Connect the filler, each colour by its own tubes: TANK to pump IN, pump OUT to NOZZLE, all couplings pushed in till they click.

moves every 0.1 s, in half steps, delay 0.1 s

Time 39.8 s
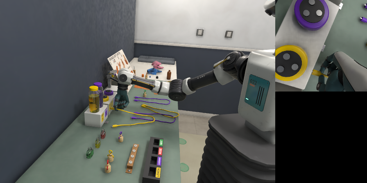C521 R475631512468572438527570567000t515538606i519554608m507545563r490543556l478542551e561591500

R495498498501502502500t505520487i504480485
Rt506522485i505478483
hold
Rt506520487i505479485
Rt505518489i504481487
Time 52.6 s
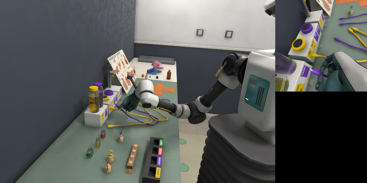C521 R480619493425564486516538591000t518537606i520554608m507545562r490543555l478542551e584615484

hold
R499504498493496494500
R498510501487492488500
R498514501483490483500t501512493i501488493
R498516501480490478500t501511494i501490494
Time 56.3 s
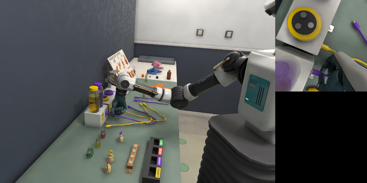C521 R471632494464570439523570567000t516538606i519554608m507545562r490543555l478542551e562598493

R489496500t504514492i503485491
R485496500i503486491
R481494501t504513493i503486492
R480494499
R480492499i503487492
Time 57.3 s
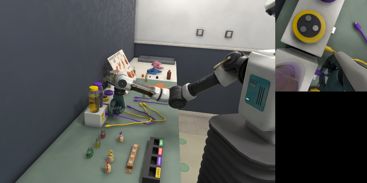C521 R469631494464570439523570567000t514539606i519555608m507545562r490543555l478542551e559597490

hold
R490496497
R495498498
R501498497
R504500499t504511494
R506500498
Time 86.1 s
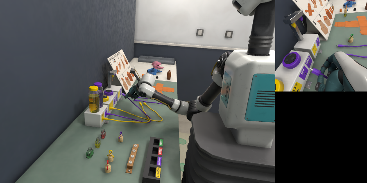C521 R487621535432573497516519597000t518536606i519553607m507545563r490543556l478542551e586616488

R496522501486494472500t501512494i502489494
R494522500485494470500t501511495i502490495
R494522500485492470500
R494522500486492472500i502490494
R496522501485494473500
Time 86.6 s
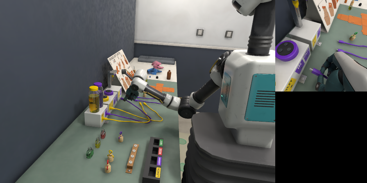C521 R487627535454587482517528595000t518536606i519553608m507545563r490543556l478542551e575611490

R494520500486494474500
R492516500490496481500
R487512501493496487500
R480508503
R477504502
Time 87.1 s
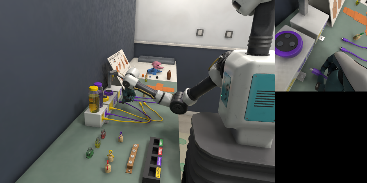C521 R485632535472591471518535592000t518536606i519553608m507545563r490543556l478542551e563605490

R486502500
hold
R501500499
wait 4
R503500497
hold
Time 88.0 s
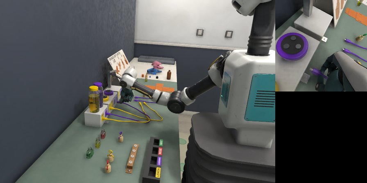C521 R482632536472592471518534592000t518536606i519553608m507545563r490543556l478542551e560604489

hold
hold
R497500500
R493500501
R490500501
R490500498
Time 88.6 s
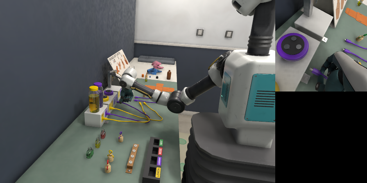C521 R481632536472592471518534592000t518536606i519553608m507545563r490543556l478542551e559603489

R493500498
R493500498
R493498498
R493498498500500500500t502514492i503487492
Rt502516491i503485491
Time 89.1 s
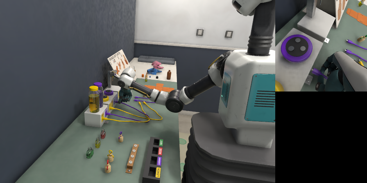C521 R479632536472592471518534592000t517536606i519553608m507545563r490543556l478542551e557602489

R494498497t503518489i504483489
Rt503520487i504482487
Rt504522486i505480485
hold
Rt503519488i504482487r500501499
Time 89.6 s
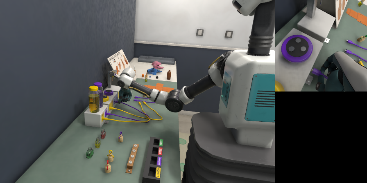C521 R479632536472592471519534592000t517537606i519553608m507545563r490543556l478542551e557602489

Rt503517490i504484489
R490498498t502516491i503485490
R486496497t502515491i503485491
R482496495t502515492i503486491
R482496495t503514492
R479494495i503486491
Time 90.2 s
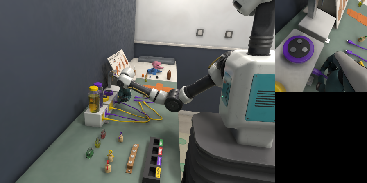C521 R478632536472592471519534592000t516537606i519554608m507545563r490543556l478542551e556601488

R476494495i503486492
R473494495t503513493i503487492
R477496494
hold
hold
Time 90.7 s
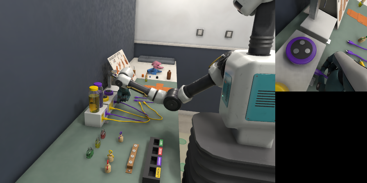C521 R477632536473592472520534592000t516537606i519555608m507545563r490543556l478542551e554600488

R487496496
R493498496
R500498497
R503500497
R506500497
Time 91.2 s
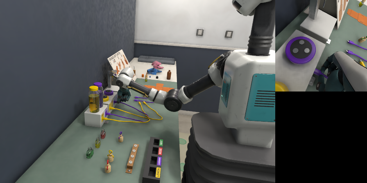C521 R477632536472592471519534592000t517537606i519554608m507545563r490543556l478542551e555601488

R506500497
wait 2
Rt502511494i503489493m500500501r500499501
Rt501504497i501497496m500499505r500499502l500500502
Rt501496500i500506499m499500507r500499505l501497505
Rt500493502i499509500m499499509r500498506l500498504
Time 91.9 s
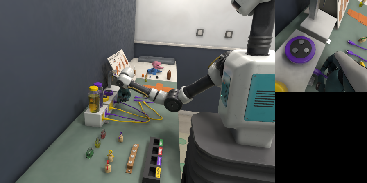C521 R478632536472592471518535592000t517537606i519555608m507544566r490542557l478541552e556601489

Rt500493502i499508500r500499504l500499503
Rt500496500l500500502
Rt500499499i500501500m500500502r500500502
Rt500501499l501500502
R506490500r500500502
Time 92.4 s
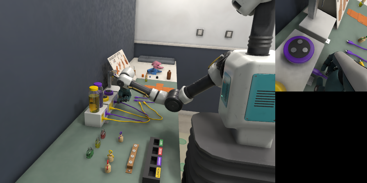C521 R478632536472592471518534592008t518530607i518564608m506543574r490541563l478539557e556601489

R511474506r500500502l500500502
R517464506503502506500t500499500
R518466502508504514500t500499500r500499501l500500501
R520472495512506521500i500501500
R520474492517508529500t500499500
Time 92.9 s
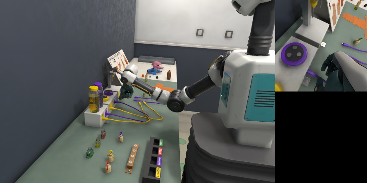C521 R481625538465590476518532593008t518530606i518564608m506543574r490540566l478539559e560603491

R521478490517508531500t500498500
R520478489517506531500
R519476490517508531500i499502500
R519478490517508531500
R517480489515506530500t499499500
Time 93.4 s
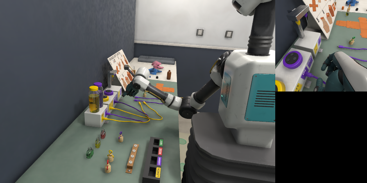C521 R485618536439579493517522596011t518528606i518566608m506543574r490540566l478539560e576612491

R516484490514506526500
R510490493508504517500t500499500
R504496496
hold
hold
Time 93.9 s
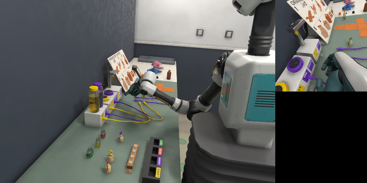C521 R488614535427569501517517597013t517527606i517567608m506543574r490540566l478539560e587616489

hold
hold
R517496514508498506500t500497500i500503500
R536488534515494510500t499494500i499506500
R556484549521490513500t499492500i499508500
R564482555525488512500t499495500i499505500
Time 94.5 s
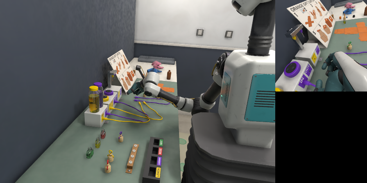C521 R492612540424565504514511598019t517523606i517571608m506543574r490540566l478539560e595614495

R560494550524488499500t499494501i499506500
R549504542520492483500t499495502i499505501
R536514534519496473500t499495503i499505503
R529518527516498468500t499496503i499504504
R527522524513498468500t499496503i499503504
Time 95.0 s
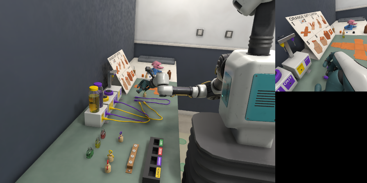C521 R507613553431571511505490599032t516515609i515580610m506543575r490540566l478539560e618595516

R527522524513498468500t500496506i500504506
R527522524513498468500
R524518522513498470500t500497505i500502504
R520516517510498476500i500501502
R514514512507500482500
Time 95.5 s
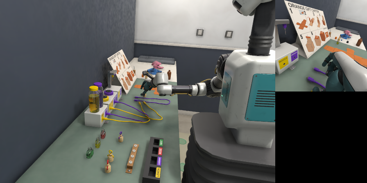C521 R515618560453586519498478598040t515509616i515585618m506543575r490540566l478539560e618592519

R506506506504500490500
R500502500
hold
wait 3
R496502499
hold
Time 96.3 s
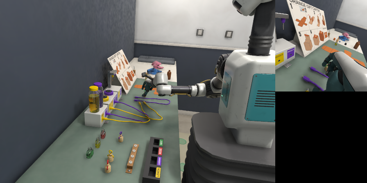C521 R516619561459589521497476597041t515508617i515586618m506543575r490540566l478539560e617593518

R497504497
hold
hold
R499518499
R499538499
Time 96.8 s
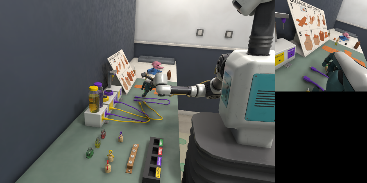C521 R516620561459589521497476597041t515508617i515586618m506543574r490540566l478539560e617594517

R499546499
R499546499
R497546497
R494542497
R480530494
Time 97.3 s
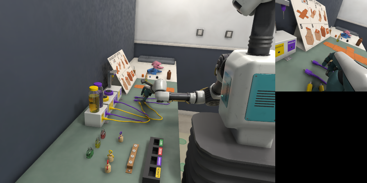C521 R516631561459589521497476597041t515508617i515586618m506543574r490540566l478539560e615602510

R465514490
R456504487
R458502485
R466496485
R478484488
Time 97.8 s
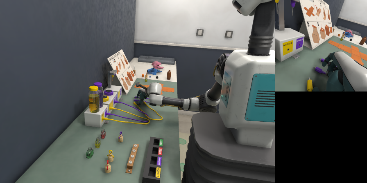C521 R507635559459589521497476597041t515509617i515586618m506543575r490540566l478539560e604611501

R492456494
R503432497
R504426499
R501438499
R499464499
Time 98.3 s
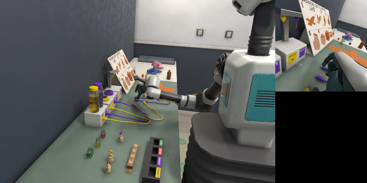C521 R505622558459589521497476597041t515508617i515586618m506543575r490540566l478539560e601608504

hold
hold
R502502493500508503500t500501499i500499499
R504504485498516507500t500505499i500495500m500500499
R505506479497522511500t500502497i500497495m500501500
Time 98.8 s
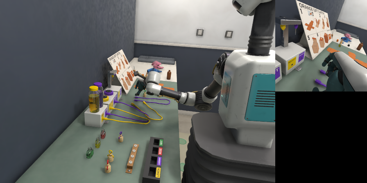C521 R505617558458588522499476597041t515509617i515585618m506543575r490540566l478539560e600607505

R505506476496528513500t500502500i500498500
R506506475496530513500t500506499i501494499m500500498r500500498l501500498
R507506473496530513500t501503493i501497493m500499500r500500501l501500500
R506508475497530514500i500499493r500500501
R506508475497530514500t500500494i500501494m500500501l500500501
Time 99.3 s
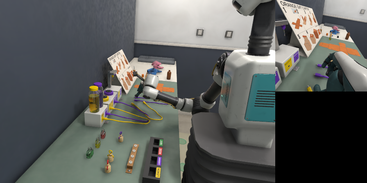C521 R506618552455584529526481595030t515516613i516577614m506544573r490540565l479539559e594614495

R506508472497530514500t500502497i500497498
R506506472498530516500t501504498i501496498
R505506473498530516500t501504499i501496499
R506506472500530514500t501505500i501495500
R506506472500530514500t500504500i500495500
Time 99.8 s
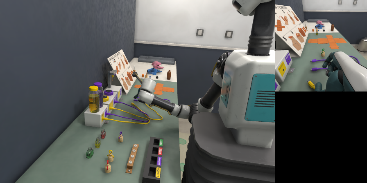C521 R508620545453578540553489584025t516519607i516575607m506543574r490540566l479539560e587618483

R506508472500530514500i500495500
R506508475500530514500t500502500
R506506475501528513500i500497500
R505506479501522510500t501503500
R502504484501516507500t501504500
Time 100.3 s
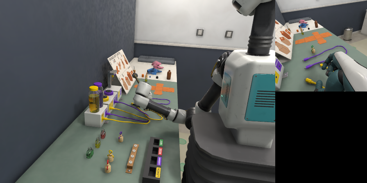C521 R510621539456572553575497566017t517523607i517568608m506543574r490540566l479539560e581620473

R502502493t500502499i500497499m500500499r500500499
R501502496t500502500i500499500m500500501r499500500
R501502499500500500500t500503499i501496499m500500499r500500499l500500499
Rt500501500i500501500m500500501r500500501l501500500
Rr500500501l500500501
R494508506493500496500l500500501
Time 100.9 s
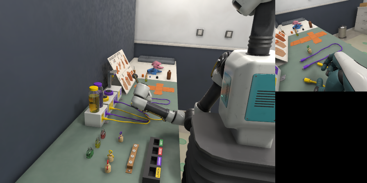C521 R510621537458570557580499560011t517528606i518565607m506543574r490540566l479539559e579620471

R488514514486500491500t500499500
R483520522480498486500r500500499
R480524528478498483500
R478526529476498481500
R480526528478500483500
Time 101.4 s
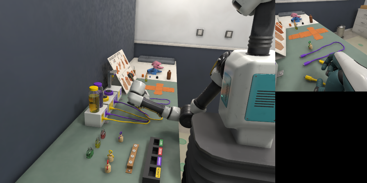C521 R507626542465581546579500561013t517527606i517567607m506543575r490540566l479539560e573616477

R483528522480500486500
R488528517485498490500
R493532510492498494500
R497532506
R499534501
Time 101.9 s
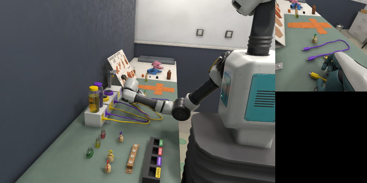C521 R503634547475591532579500561013t517527606i517567607m506543575r490540566l479539560e565610482

R500532500
R499520499
hold
hold
Rt500504501i500496501
hold
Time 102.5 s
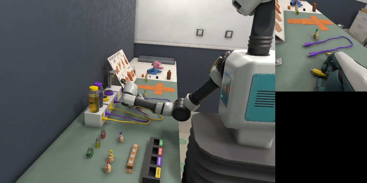C521 R502640548475591532579500561012t517528606i517567607m506543575r490540566l479539560e565611481

R501502499i500495500
Rt500502500i501495500
Rt500502500i501495500
Rt500502500i501495500
Rt500503500i500495500
